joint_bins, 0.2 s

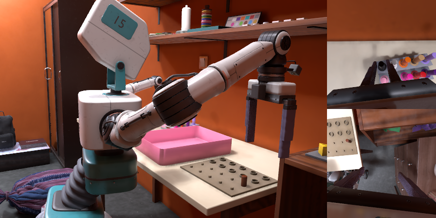R joints 155 64 -129 82 -68 115 -167, 390 -470 247, 0 0 -100, 0 -100 0, 128. L joints 100 73 -86 50 83 -68 0, 557 724 113, 52 23 -82, 40 -92 0, 35. Torso joints 217. Base. Camera -87 -1075 463, 30 94 -17, 95 -30 2

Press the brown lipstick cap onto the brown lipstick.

128 128 128 128 128 128 128 255 142 127 134 137 122 108 124 69 128 128 128 128
